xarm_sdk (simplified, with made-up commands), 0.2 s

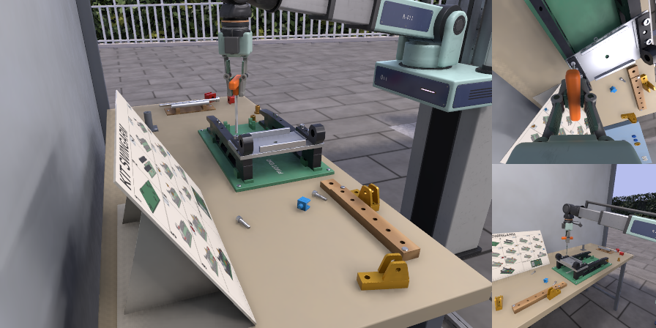R 750 133 1021, 2 1 -100, -87 49 -2, 16. Base. Camera 1010 989 1237, -28 -86 -43, -95 32 -3
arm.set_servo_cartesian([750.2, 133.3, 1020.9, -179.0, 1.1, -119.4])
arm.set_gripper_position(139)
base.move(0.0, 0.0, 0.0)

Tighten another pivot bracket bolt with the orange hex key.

arm.set_servo_cartesian([751.3, 142.7, 1028.9, -179.7, 1.0, -114.4])
arm.set_gripper_position(0)
base.move(0.0, -0.2, 0.0)
